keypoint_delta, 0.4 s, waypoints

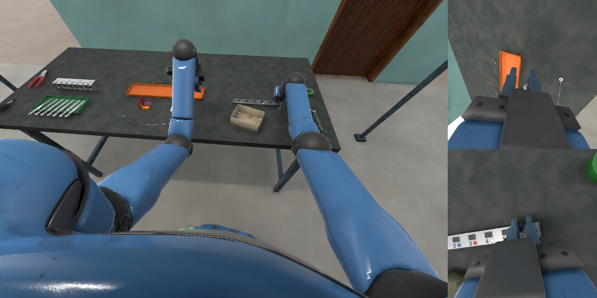R 295 585 702, 5 83 56, 100 0 -8, 17. L -118 474 654, 5 90 43, -14 44 -89, 26. Camera 616, 0 84 54, 100 0 0

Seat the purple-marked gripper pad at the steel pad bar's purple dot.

R500504495506492510494492511 L500500500
